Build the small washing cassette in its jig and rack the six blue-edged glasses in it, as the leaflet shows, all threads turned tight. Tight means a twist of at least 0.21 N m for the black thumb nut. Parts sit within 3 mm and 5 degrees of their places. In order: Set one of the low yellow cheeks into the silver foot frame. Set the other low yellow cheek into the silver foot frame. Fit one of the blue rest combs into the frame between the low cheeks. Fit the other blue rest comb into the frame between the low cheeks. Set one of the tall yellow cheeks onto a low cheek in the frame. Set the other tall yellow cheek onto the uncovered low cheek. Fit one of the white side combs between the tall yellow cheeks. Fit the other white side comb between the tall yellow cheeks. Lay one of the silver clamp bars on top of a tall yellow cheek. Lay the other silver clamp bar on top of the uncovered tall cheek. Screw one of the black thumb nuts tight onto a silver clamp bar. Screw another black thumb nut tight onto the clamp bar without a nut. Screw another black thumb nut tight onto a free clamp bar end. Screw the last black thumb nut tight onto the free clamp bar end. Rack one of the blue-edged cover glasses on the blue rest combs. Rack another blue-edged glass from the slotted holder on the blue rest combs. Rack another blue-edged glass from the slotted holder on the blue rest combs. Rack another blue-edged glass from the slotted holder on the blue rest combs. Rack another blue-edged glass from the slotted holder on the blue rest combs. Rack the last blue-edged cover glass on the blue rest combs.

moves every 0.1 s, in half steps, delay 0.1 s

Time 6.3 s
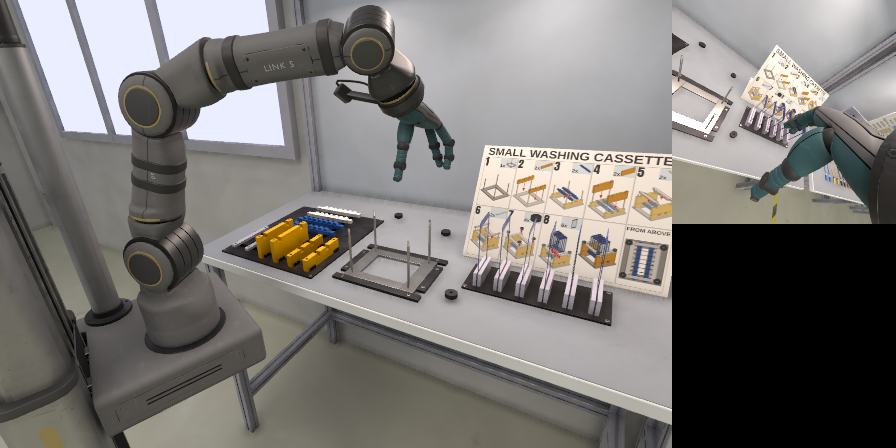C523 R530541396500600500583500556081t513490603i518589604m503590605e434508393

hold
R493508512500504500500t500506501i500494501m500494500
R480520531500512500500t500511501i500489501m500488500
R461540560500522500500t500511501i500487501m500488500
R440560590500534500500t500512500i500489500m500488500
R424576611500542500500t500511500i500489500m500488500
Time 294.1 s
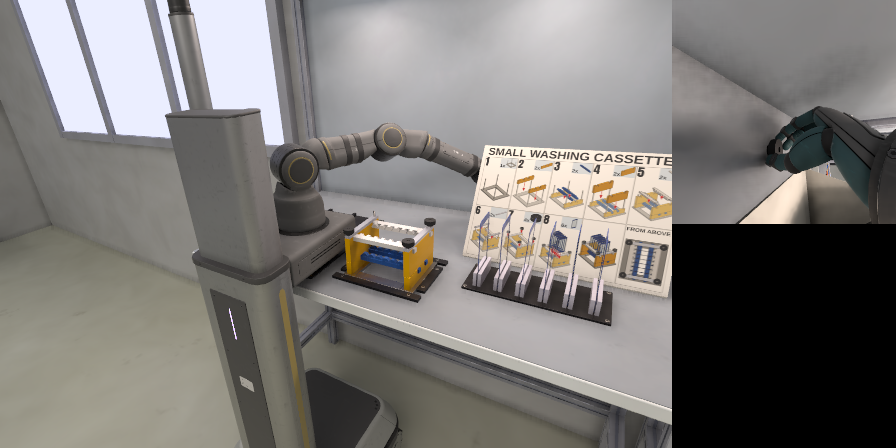C523 R635621503520588457597487518020t513525606i518559606m503555605e529553505

R489494506t499503498m501501500
R477488514t499501499
R451486527t499500499m502501501
R430488537t500503499
R411494547t500506498
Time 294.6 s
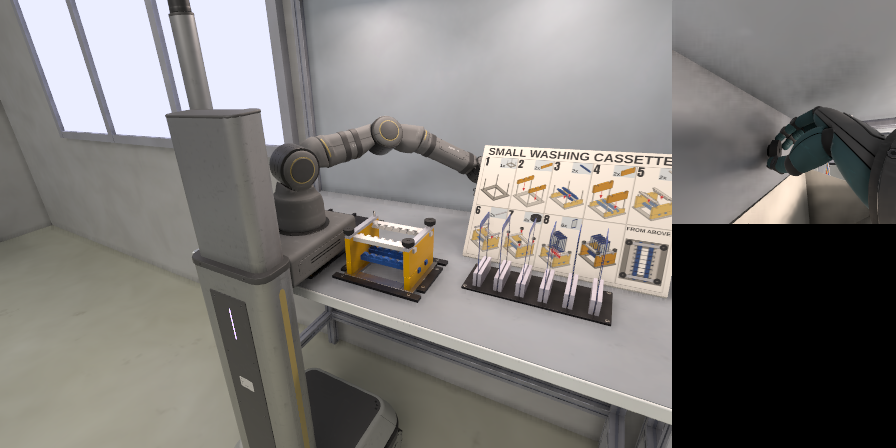C523 R631620505520588458597487518022t511523605i518558606m504556606e527549508

R403496550t501509498m499501500
R400496551
R398496550
R398496550
R398496550t501504500m500498499
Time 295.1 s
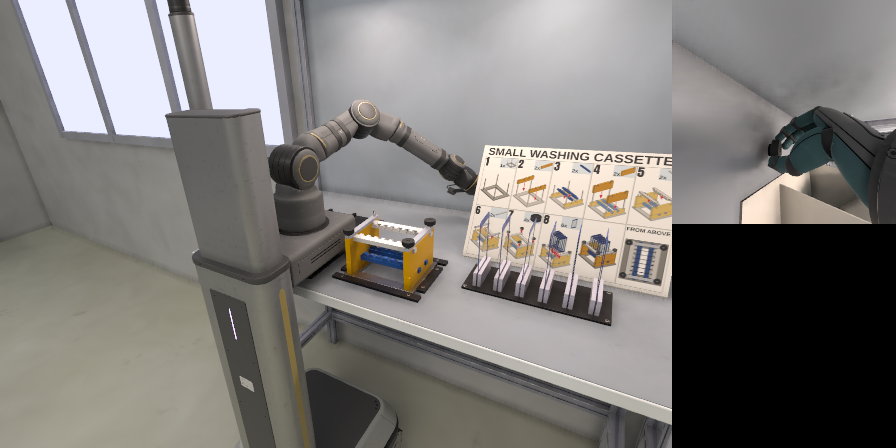C523 R613619515520588458597486518021t510525605i518559606m504557606e513539524

R404498551t502507499m500497499
R413498546t503510499m500496499
R433498534t503511498m499496499
R453498523t503511498
R472498514t503509498
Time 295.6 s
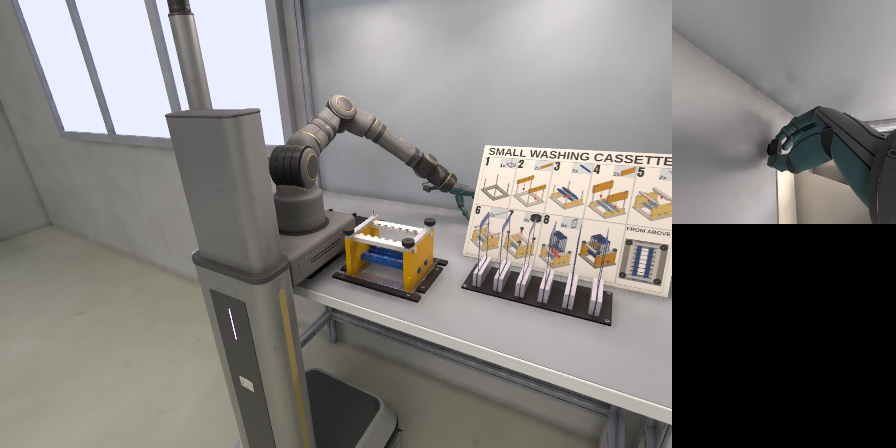C523 R596619524520588458597486518019t512525605i518559606m503555605e498536535

R483500508
hold
hold
R500500500
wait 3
R500506500
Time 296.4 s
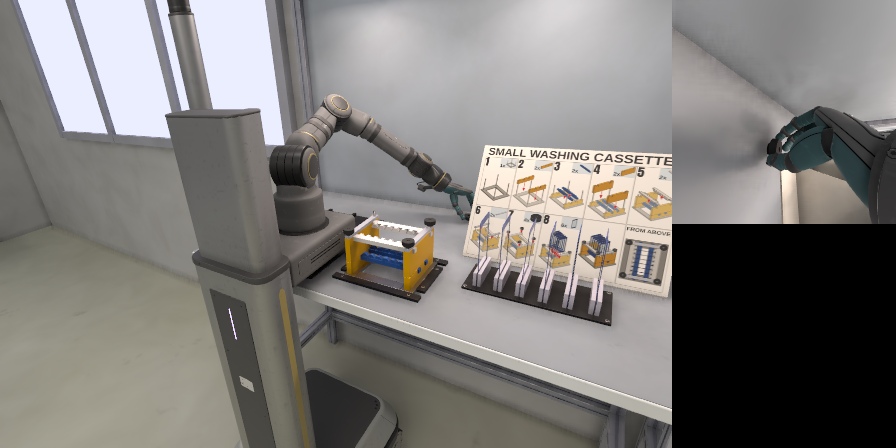C523 R593619525520588458598487518019t513525606i518559606m502554605e494535537

R500510500
R500514500
R500512500
R501508498
hold
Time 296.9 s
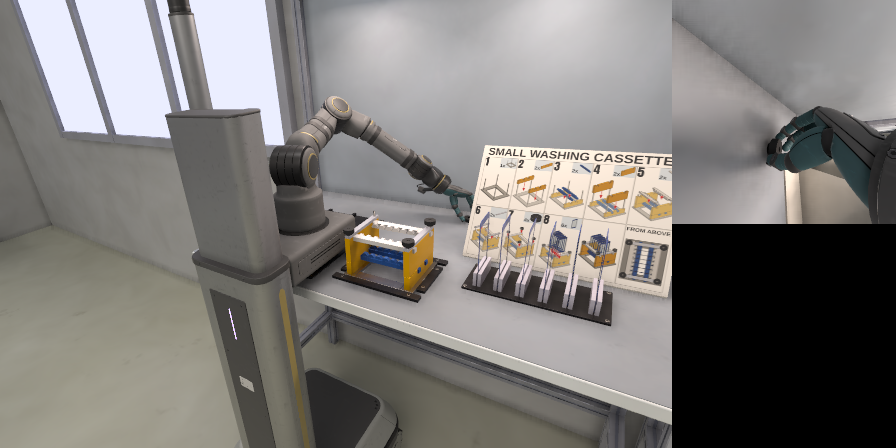C523 R593621525520588458598487518019t513525606i518559606m502554605e494536537

hold
Rt500502499i500495499m501501500
Rt500501500i500498500
Rt500499500i500501500m500501500
R500498500i500502500m499501500
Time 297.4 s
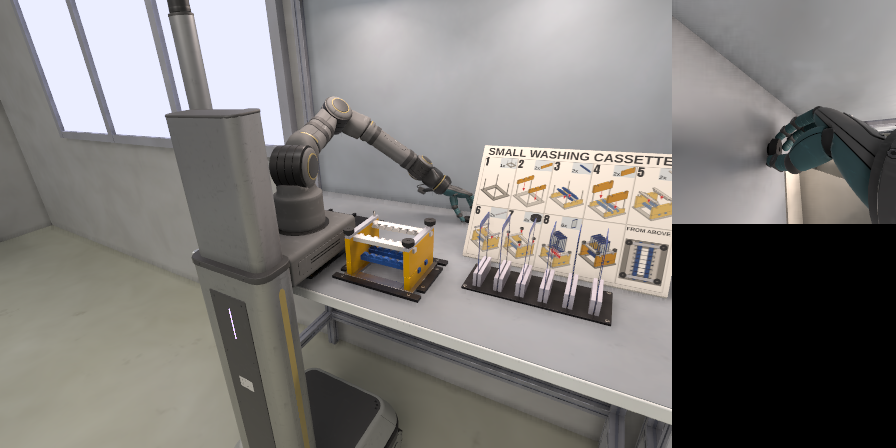C523 R593621525520588458597487518021t513524606i519560606m503555605e494537537

R501486498507500505500t501499500i500502500m499502500
R501470498514498508500t501498500i500502500m500503500
R502458494528496516500t500493499i500505499m500506500
R503454493543494523500t500489499i499508499m501511500
R503454493552492526500t500488499i499508499m501512500
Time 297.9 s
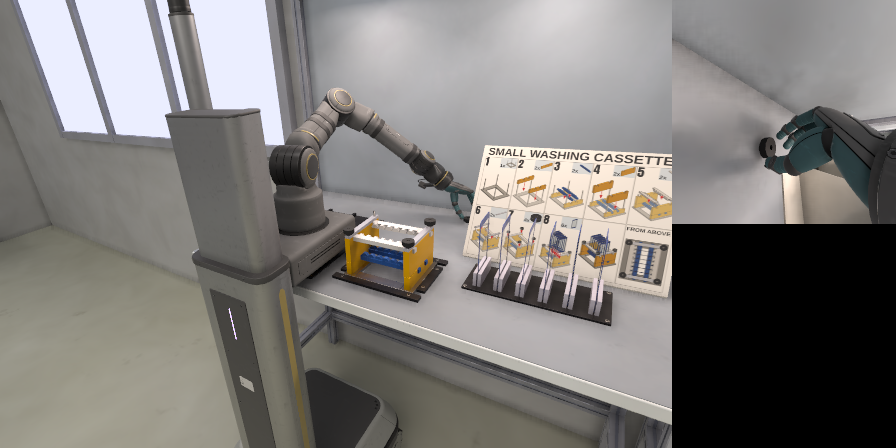C523 R593618525515592465598490518030t513520605i519564606m502560605e497531533

R505454493556492526500i499504499m501507500
R506464496550492521500t500496500i500499500
R505480498539494516500i500498500
R504498500526496511500
R502510501
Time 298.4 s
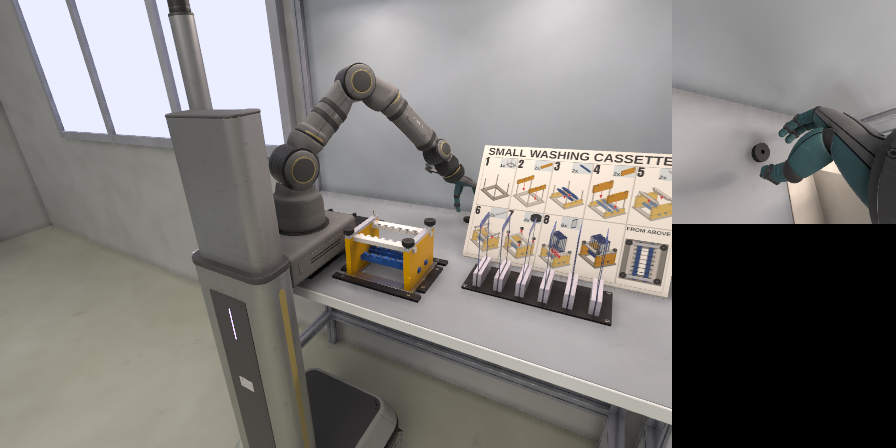C523 R593612525502600496598499520046t513510605i518568605m503569605e510514505

R502512501
R500510500
hold
R500504500
hold
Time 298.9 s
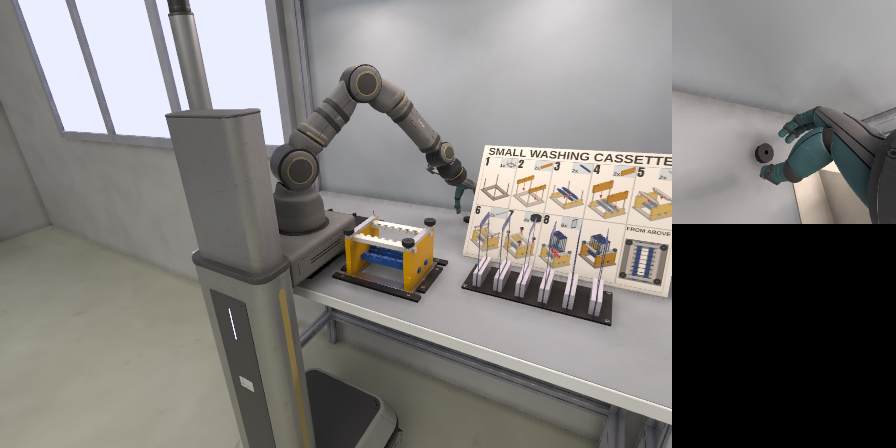C523 R593614525500600500598500521046t513510605i518568605m503569605e513514500

hold
hold
R503518503
R507536505
R507546505
R506542502
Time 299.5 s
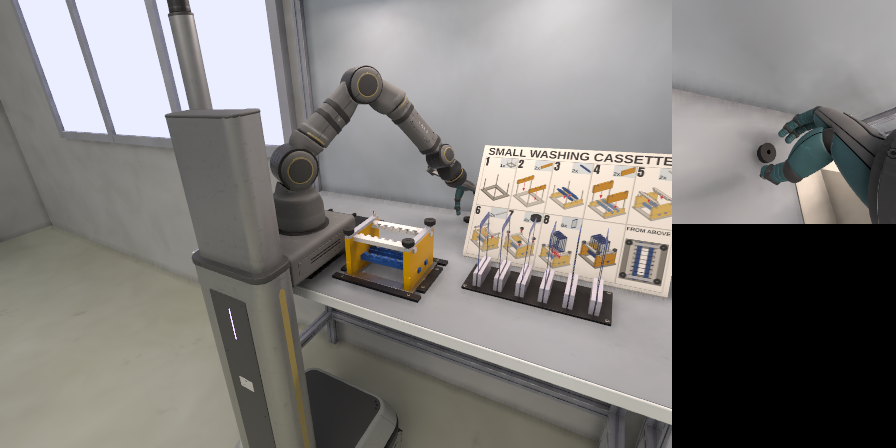C523 R593616525500600500598500521046t513510605i518568605m503569605e514515501

R502528501
hold
hold
hold
hold
